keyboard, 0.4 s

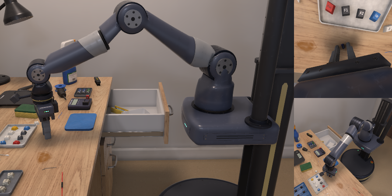R -341 500 910, -1 100 0, -47 -1 88, 24. Camera 683, 0 37 93, 100 -1 0

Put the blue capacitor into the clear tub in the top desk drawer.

> a1 f4
